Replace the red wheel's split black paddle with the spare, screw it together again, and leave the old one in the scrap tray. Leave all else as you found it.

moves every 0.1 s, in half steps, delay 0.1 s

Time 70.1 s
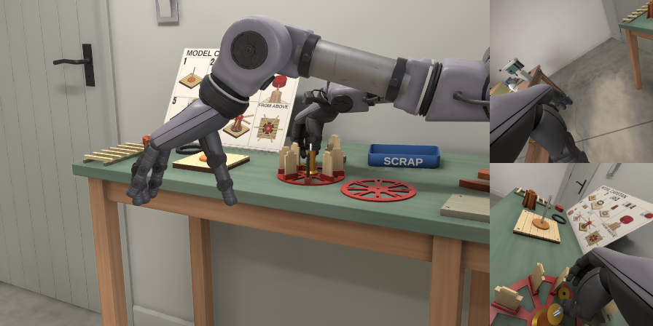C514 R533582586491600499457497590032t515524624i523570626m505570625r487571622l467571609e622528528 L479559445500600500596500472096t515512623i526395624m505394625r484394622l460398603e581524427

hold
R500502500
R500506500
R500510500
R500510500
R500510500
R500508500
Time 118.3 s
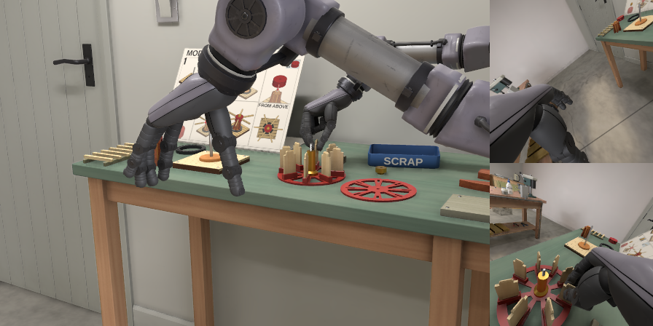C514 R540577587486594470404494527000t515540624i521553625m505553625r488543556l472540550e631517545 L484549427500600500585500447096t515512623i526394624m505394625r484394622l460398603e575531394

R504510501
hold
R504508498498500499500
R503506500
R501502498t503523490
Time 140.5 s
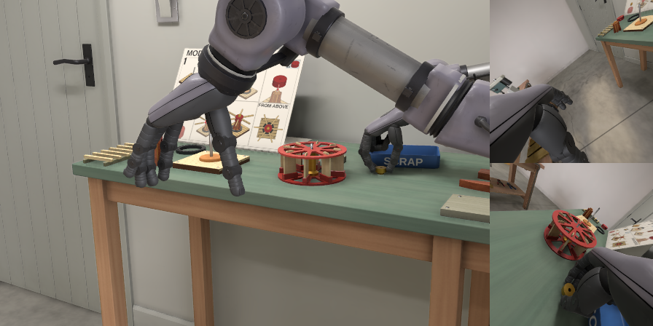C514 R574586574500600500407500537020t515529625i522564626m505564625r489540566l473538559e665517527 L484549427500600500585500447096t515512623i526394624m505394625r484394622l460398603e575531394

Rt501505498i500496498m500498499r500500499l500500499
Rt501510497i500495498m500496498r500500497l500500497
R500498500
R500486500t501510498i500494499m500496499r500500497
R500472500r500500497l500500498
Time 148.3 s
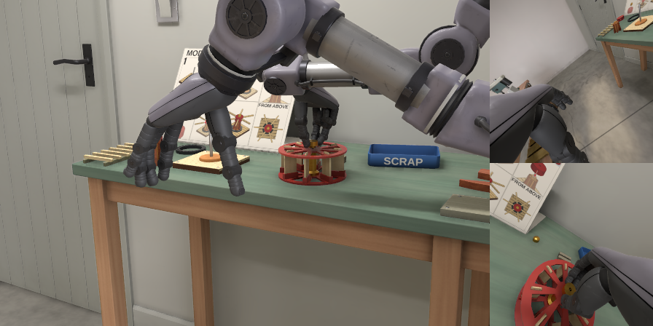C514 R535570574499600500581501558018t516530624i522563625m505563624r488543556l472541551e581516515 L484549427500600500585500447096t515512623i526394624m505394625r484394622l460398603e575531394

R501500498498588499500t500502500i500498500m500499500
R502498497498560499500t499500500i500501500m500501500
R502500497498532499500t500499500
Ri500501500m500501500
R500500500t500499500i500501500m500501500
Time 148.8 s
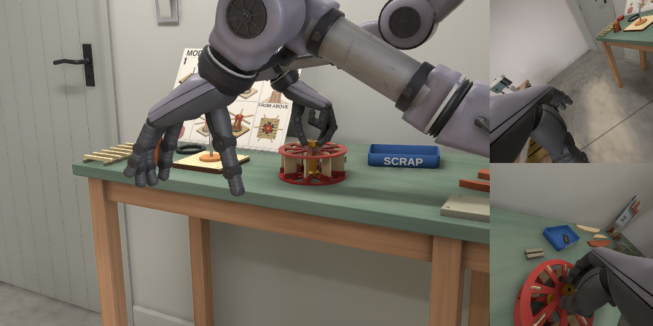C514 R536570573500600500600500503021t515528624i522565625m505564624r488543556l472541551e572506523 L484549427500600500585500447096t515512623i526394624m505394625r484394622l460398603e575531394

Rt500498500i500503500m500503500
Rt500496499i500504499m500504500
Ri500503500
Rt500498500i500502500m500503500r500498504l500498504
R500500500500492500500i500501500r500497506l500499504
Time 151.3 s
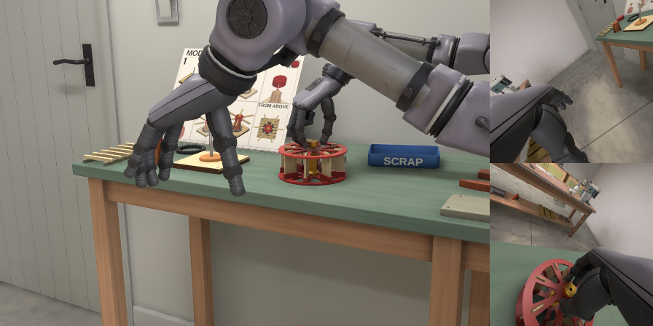C514 R536570573501600502412502452031t515524624i523570625m505570625r489540566l473537560e621520540 L484549427500600500585500447096t515512623i526394624m505394625r484394622l460398603e575531394

R498496503497392500500
R499496502497394500500
R500498500497392498500
R497498500497394498500t500502500i500498500m500497500
R497496500498394499500t500505500i500496500m500495500
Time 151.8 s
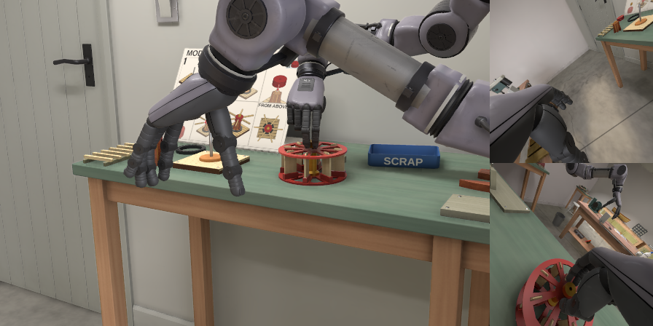C514 R536570574499600501495501400030t515525624i522569625m505570625r489540566l473537560e590508543 L484549427500600500585500447096t515512623i526394624m505394625r484394622l460398603e575531394

R498496499500402497500i500495500m500495500
R500498497501420496500t500504500i500495500m500495500
R500496497500444497500t500504500i500501500m500500499
R501496498500474497500t500501500i500499500m500499500
R500498500500502497500t500505499i500497499m500497499r500500499l500500499
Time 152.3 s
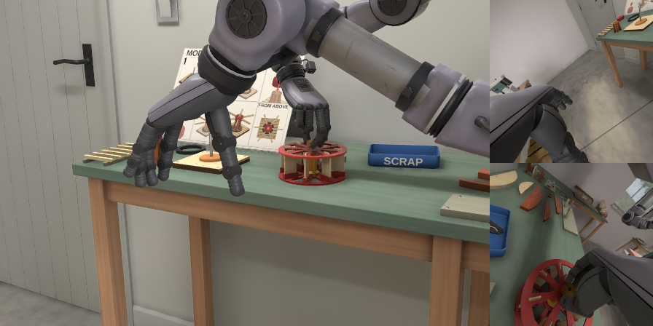C514 R536570574499600500554500416022t515529625i522566625m505565625r489540566l473537560e572496540 L484549427500600500585500447096t515512623i526394624m505394625r484394622l460398603e575531394

R500502500501528498500t501509497i500494498m500495498r500500497l500500497
R503504500501556498500t501510497m500495498
R503504500500582500500t501510497i500494499m500494498r500500497
R503504500500600500500r500500497l500500498
R503504500500606500500l500500498
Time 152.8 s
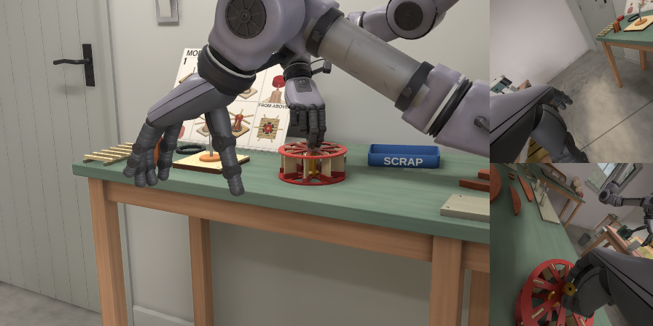C514 R536570574500600501499501400018t515531624i522564625m505563625r489540562l473537556e587506543 L484549427500600500585500447096t515512623i526394624m505394625r484394622l460398603e575531394

R501504498499608502500r500500497l500500498
R501502498499606502500r500501497l500500498
R502502497499606502500
R501504498499610502500r500501497l500501498
R501504498500610503500
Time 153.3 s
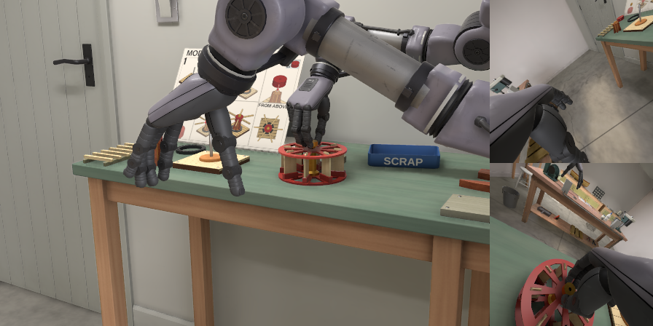C514 R536570573501600501415502447018t515531624i522564625m505563625r488541558l473538553e619519541 L484549427500600500585500447096t515512623i526394624m505394625r484394622l460398603e575531394

R500504497500608503500
R500504497500608503500r500501499l500501499
R498504499500608500500
R498502499500606500500
R500502500502606501500m500496499r500501500l500501499
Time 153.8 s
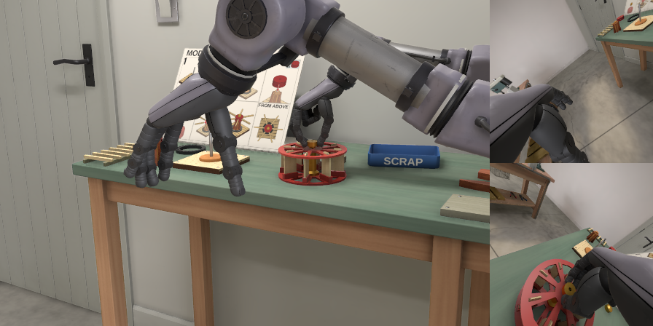C514 R536570573501600499410501543018t515530624i522564625m505563625r488542556l472539552e626528521 L484549427500600500585500447096t515512623i526394624m505394625r484394622l460398603e575531394

R500504500503606500500
R498504499501606498500
R497502500501608498500
R499504502501608498500
R499504502501606498500
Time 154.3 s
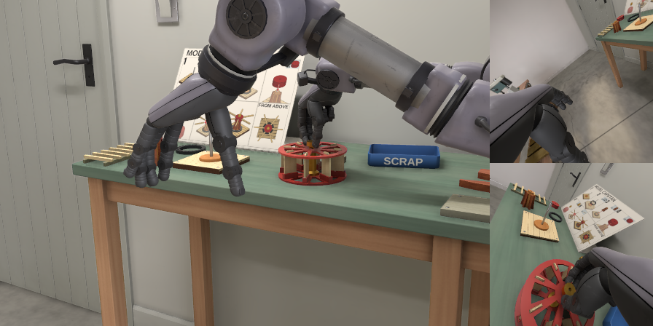C514 R535571573500600499486501599018t515530624i522563625m505562625r488543556l472540551e608529505 L484549427500600500585500447096t515512623i526394624m505394625r484394622l460398603e575531394

R499502502501608498500
R500502500500608497500
R500502500500608497500
R499502502500608497500
R499500502500606497500
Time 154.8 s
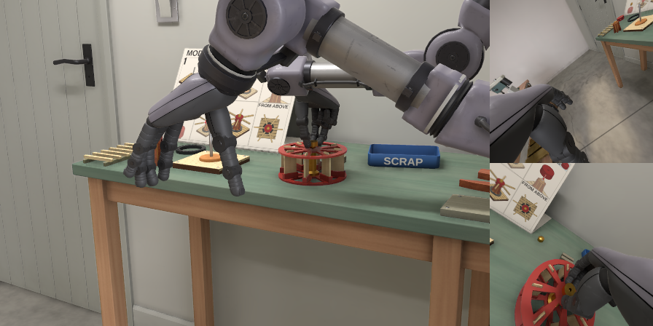C514 R535571574499600499577501564018t514530624i522563625m505563625r488543556l472540551e584518513 L484549427500600500585500447096t515512623i526394624m505394625r484394622l460398603e575531394

R502498501500598497500t502507498i500498499m500498499
R502498501500578497500t501501500i500499500m500499500
R502498501498554499500t500499500i500501500m500500499
R500498500500526500500m500501500
Rt500499500i500501500
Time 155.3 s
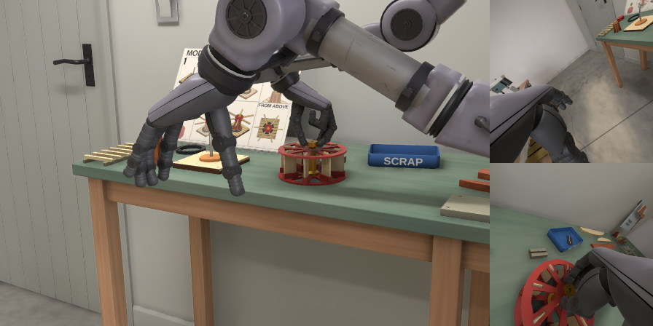C514 R536570574500600500600500508021t514528624i522564625m505564625r488543556l472540551e573507523 L484549427500600500585500447096t515512623i526394624m505394625r484394622l460398603e575531394

R500498500i500501500m500501500
Rt501496500i500504500m500504500
hold
hold
R500500500500478500500t500499500i500502500m500502500r500498504l500499504
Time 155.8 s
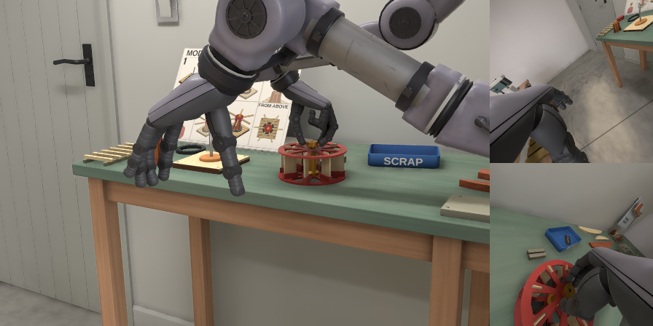C514 R536570574500600500600500508029t515524624i522568625m505568625r488543556l472540551e573507523 L484549427500600500585500447096t515512623i526394624m505394625r484394622l460398603e575531394

R499498502500452500500r500497507
R500500497500426500500l500499504
R498500499500408500500m500501500r500499505l500499504
R500502497500398500500r500500504l500499504
R501500498500394500500
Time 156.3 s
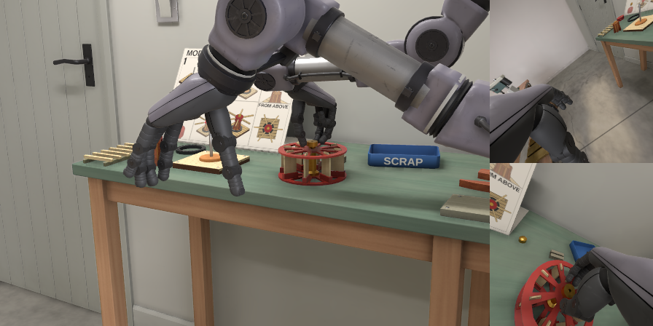C514 R535570574500600499570501571031t515524624i522569625m505570625r489540564l473538557e586520512 L484549427500600500585500447096t515512623i526394624m505394625r484394622l460398603e575531394

R501500498502394501500l500499502
R501500498502396501500
R501500498502396501500
R500502500499394502500
R500502500499394502500
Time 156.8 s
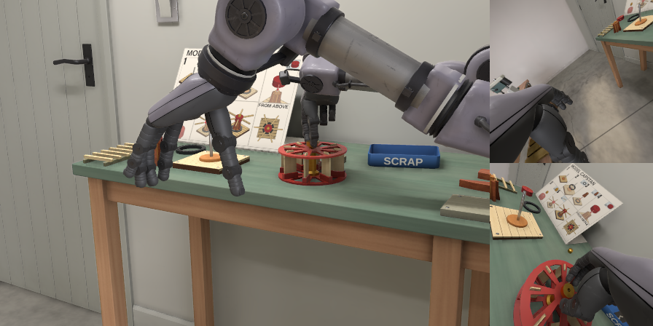C514 R536570573502600499479501598031t515524624i522569625m505570625r489540566l473537559e609529506 L484549427500600500585500447096t515512623i526394624m505394625r484394622l460398603e575531394

R500498500500396503500
R501500498499396502500
R500500500499392502500
R500498500498394503500
R500498500496394502500
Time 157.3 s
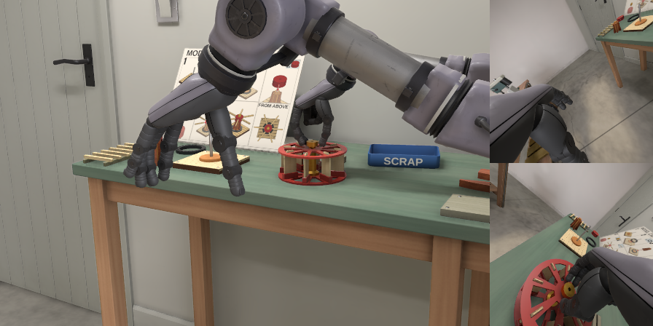C514 R536570573501600501406501535031t515524624i522569625m505570625r489540566l473537559e626528522 L484549427500600500585500447096t515512623i526394624m505394625r484394622l460398603e575531394

R500500500497396500500
R500498503497392500500
R500498503497394500500
R499498502496396502500
R499498502496396499500
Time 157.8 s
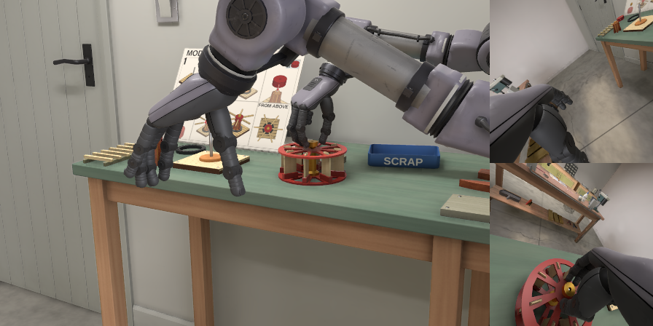C514 R536570573500600502419501441031t515524624i522569625m505570625r489540566l473537559e619519541 L484549427500600500585500447096t515512623i526394624m505394625r484394622l460398603e575531394

R499496502497396498500
R497496500498394499500
R498498499498394499500t500501500i500498500m500499500
R498498499497396498500t500504500i500495500m500495500
R498498499498398496500
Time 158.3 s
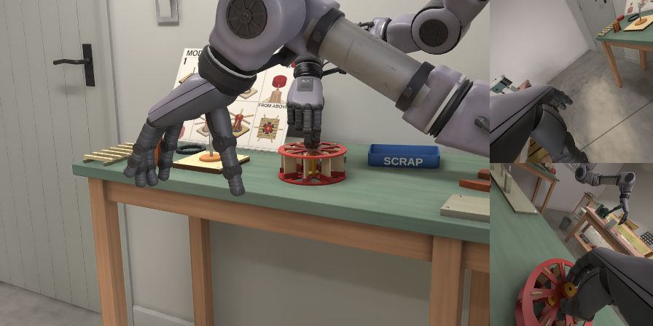C514 R536571574499600501504501400028t515525624i522568625m505569625r489540566l473537559e587506543 L484549427500600500585500447096t515512623i526394624m505394625r484394622l460398603e575531394

R498496499500416497500t500504500i500495500m500495500
R500498497500438497500t500504500i500496500m500500501
R501498498500466497500i500499500m500501500
Rt501500500i500499500m500499500
Rt501505499i500496499m500496499r500500499l500500499
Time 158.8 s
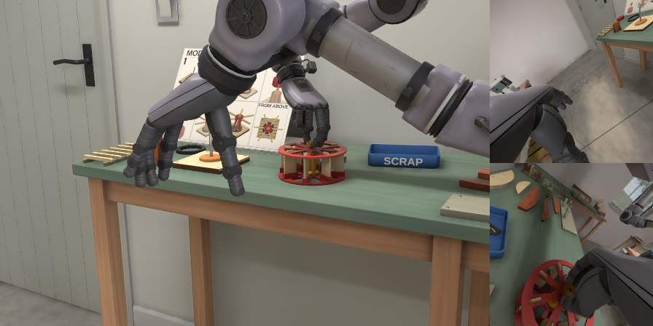C514 R536570574499600500550500413022t515529624i522565626m505566625r489540566l473537559e572495540 L484549427500600500585500447096t515512623i526394624m505394625r484394622l460398603e575531394

Rt501509497i499494498m500494498r500500497l500500497
R500500500t500511497i500494498
Rt500511497i499494498m500494498r500500497
R500500500500502500500r500500497l500500498
R500502500500512500500l500500498
R498502499500524500500m500495498r500500497l500500498
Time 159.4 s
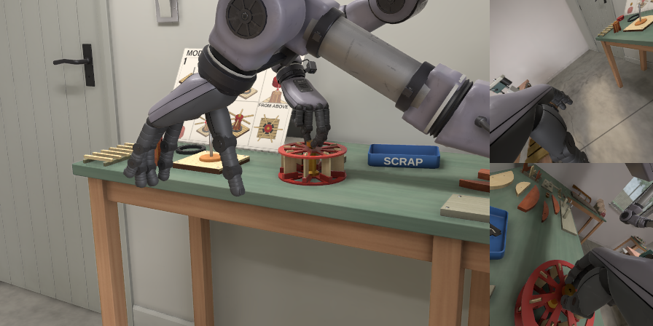C514 R536570574500600500546500411019t515530624i522563625m505563625r489540561l473537555e573496540 L484549427500600500585500447096t515512623i526394624m505394625r484394622l460398603e575531394

R498502499502536501500r500501497l500500498
R500504500500546500500
R500504500500542500500r500501497l500501498
R500502500500534500500
R500502500499528502500
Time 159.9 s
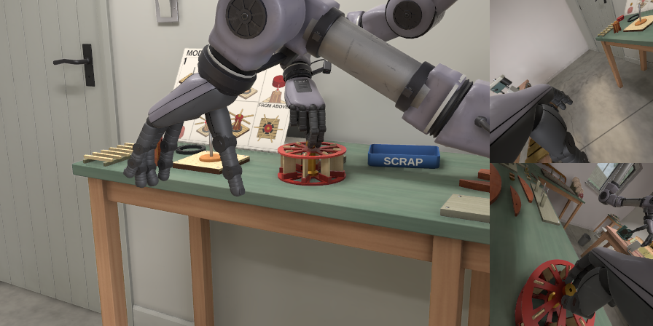C514 R536571573500600500514500401018t514530624i522563625m505564625r488542557l473538553e583503542 L484549427500600500585500447096t515512623i526394624m505394625r484394622l460398603e575531394

R500502500499528502500t502511497r500501499l500501499
R500502500500530500500
R500504500500534500500
R500504500502560501500
R500504500502586501500l500501499
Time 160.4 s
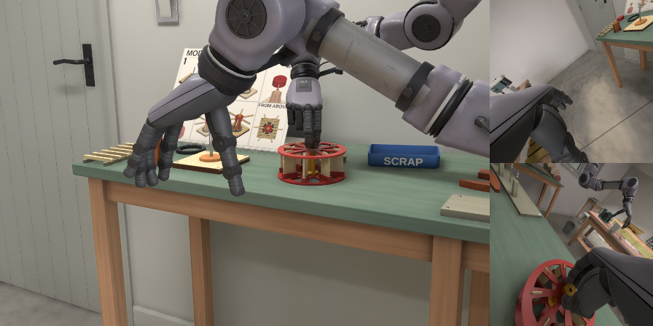C514 R535571574500600501477501403018t515530624i522563625m505564625r488543556l473539552e595510544 L483549427500600500585500447096t515512623i526394624m505394625r484394622l460398603e575531394

R501502498499574502500
R501502498497550500500
R501504498499540502500
R500502500500536500500
R503502500500536500500
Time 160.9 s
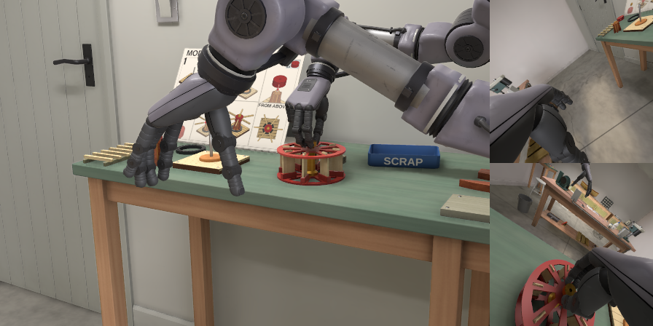C514 R536570573500600500433500426018t514530624i522563625m505564625r488543556l472540551e612516543 L484549427500600500585500447096t515512623i526394624m505394625r484394622l460398603e575531394

R502504501500540500500
R502504501500564500500
R500504500501592498500
R501504498502606501500
R500504500502606501500
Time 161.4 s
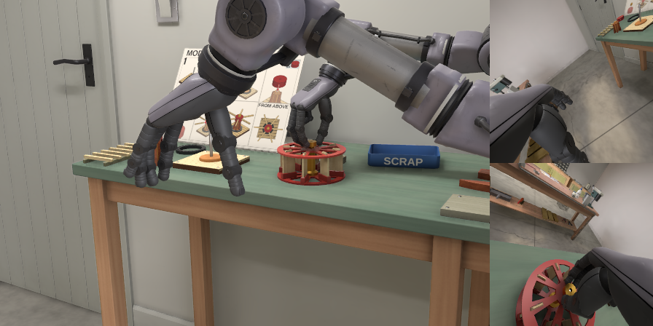C514 R535571573501600500401501485018t514530624i522563625m505564625r488543556l472540551e626523535 L484549427500600500585500447096t515512623i526394624m505394625r484394622l460398603e575531394

R500504500500606500500
R500504500501604498500
R502504501503606500500
R502504501503608500500
R502504501502606497500
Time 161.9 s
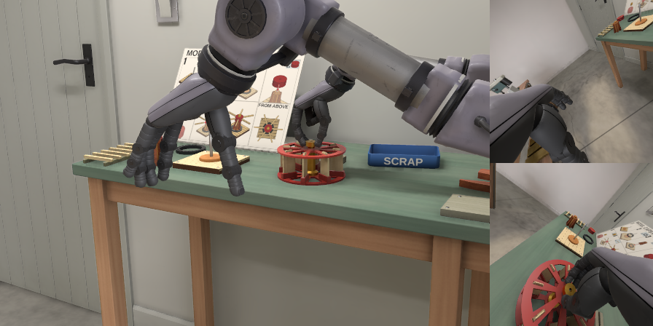C514 R535571573499600499433500575018t515530624i522563625m505564625r488543556l472540551e620530512 L484549427500600500585500447096t515512623i526394624m505394625r484394622l460398603e575531394

R500504500501606496500
R500504500502608497500
R502504501502606497500
R503504500500606497500
R503502500500608497500
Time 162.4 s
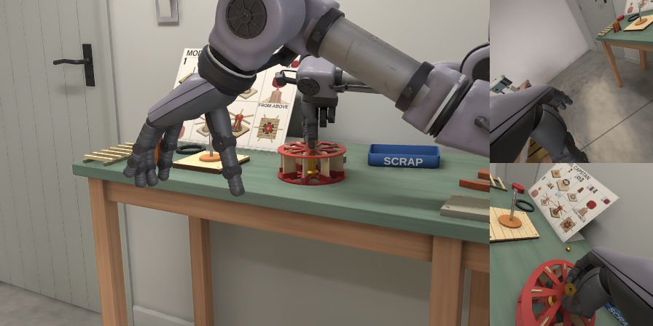C514 R535571574499600499526501597018t515530624i522563625m505563625r488543556l472540551e598526506 L484549427500600500585500447096t515512623i526394624m505394625r484394622l460398603e575531394

R503502500500608497500
R503502500500604497500
R503502500500604497500
R503500500500600497500t501508498i500496499m500496499
R503498500498584499500t500503500i500499500m500499500
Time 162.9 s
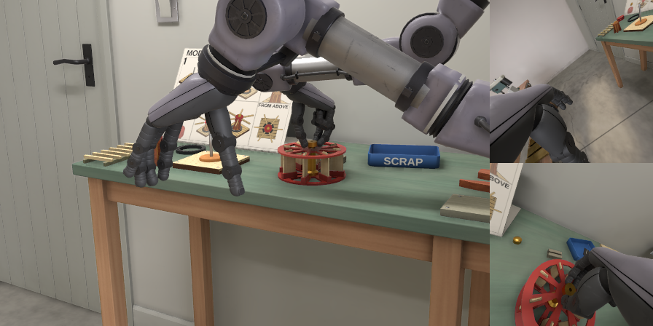C514 R535571574499600500595500531018t515530624i522563625m505563625r488543556l472540551e576511519 L484549427500600500585500447096t515512623i526394624m505394625r484394622l460398603e575531394

R504498498498560499500t500499500i500501500m500501500
R501498498498534499500
R500498500500510500500i500501500m500502500
Rt501500500i500501500m500502500
Rt500498500i500503500m500504500
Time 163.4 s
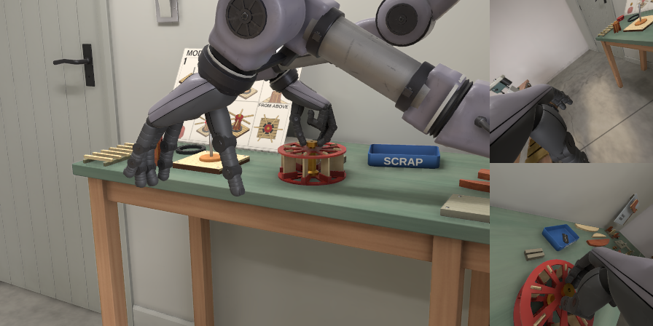C514 R536570574500600500600500503022t514528624i522565625m505565625r488543556l472540551e572505524 L484549427500600500585500447096t515512623i526394624m505394625r484394622l460398603e575531394

Rt500497500i500504500
hold
Ri500502500m500502500r500499503l500499503
R500500500500490500500i500502500r500499505l500499504
R500500500500470500500t501499500r500499505l500499504
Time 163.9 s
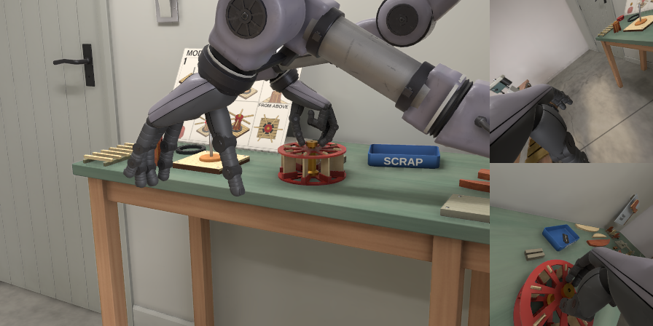C514 R536570574500600500600500506029t514525624i522569625m505569625r488542558l473539553e572506524 L484549427500600500585500447096t515512623i526394624m505394625r484394622l460398603e575531394

R498500499500444500500r500499506l500499505
R498500499500418500500r500499505l500499504
R500500500500402500500r500499504l500499504
R501500498500394500500
R501500498502396501500r500500501
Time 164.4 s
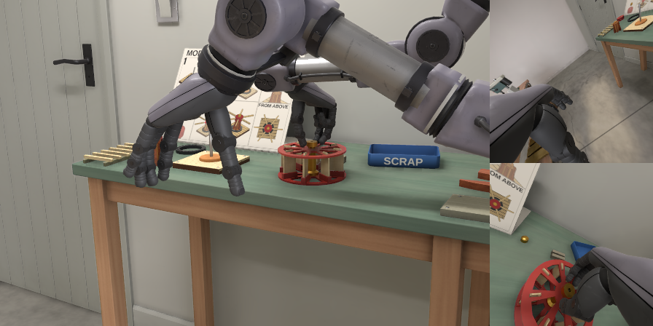C514 R535570574500600499569501573031t515524624i523570625m505569625r489540565l473538559e586520512 L484549427500600500585500447096t515512623i526394624m505394625r484394622l460398603e575531394

R501500498502394501500
R501502498502396501500
R500500500500396503500
R500500500499394502500
R500500500500394503500
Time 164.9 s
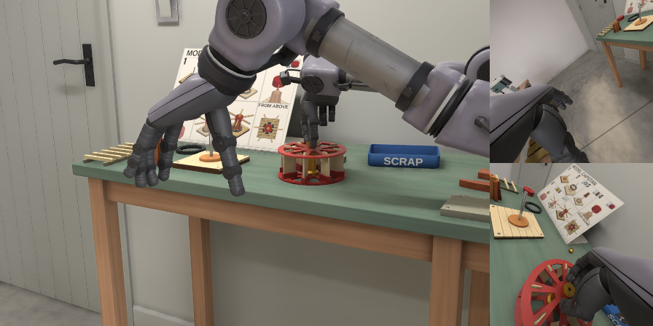C514 R535570573501600499477501597031t515524624i523570625m505569625r489540566l473538559e609529506 L484549427500600500585500447096t515512623i526394624m505394625r484394622l460398603e575531394

R500500500500396503500
R500500500499396502500
R500500503499394502500
R502500501499394502500
R500498500497394500500
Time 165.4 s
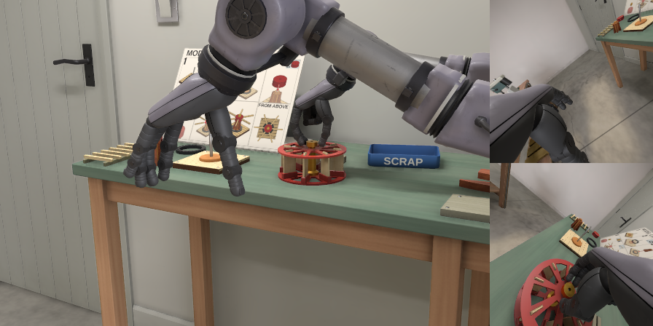C514 R536570573502600502406501535031t515524624i523570625m505569625r489540566l473538559e626528522 L484549427500600500585500447096t515512623i526394624m505394625r484394622l460398603e575531394

R499498502496394502500
R499498502496396502500
R502498501497394500500
R499496502497394500500
R498496503496398499500
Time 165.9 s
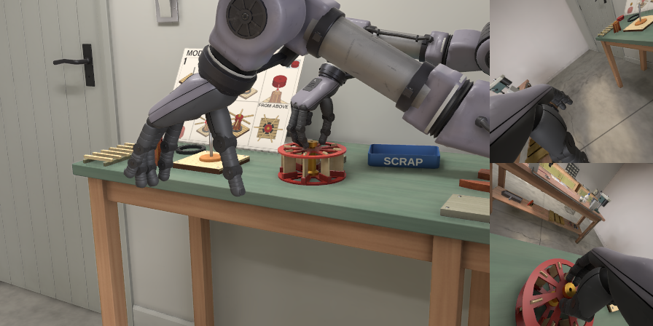C514 R536570574500600502420502440031t515524624i523570625m505569625r489540566l473538559e618519542 L484549427500600500585500447096t515512623i526394624m505394625r484394622l460398603e575531394

R499498502496396499500
R497498500498394499500
R497498500498394499500t500502500i500497500m500498500
R498498499497394498500t500504500i500495500m500496500
R498496499500406497500m500496500
